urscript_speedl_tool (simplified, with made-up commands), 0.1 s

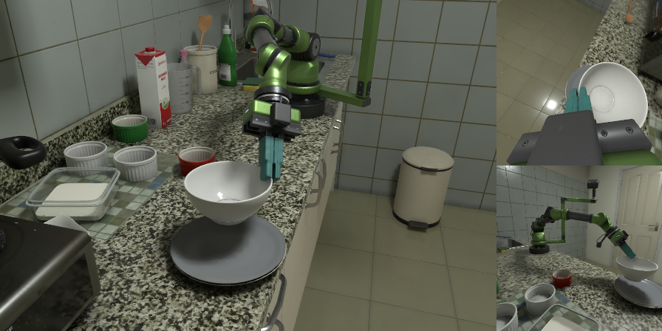R 38 337 648, -4 70 -71, -92 -30 -24, 5. Camera 476, 0 45 90, 100 0 0

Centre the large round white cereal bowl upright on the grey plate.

speedl(in_tool([-0.038, -0.025, 0.069, 0.19, 0.02, -0.20]), a=5)
rq_move(254)
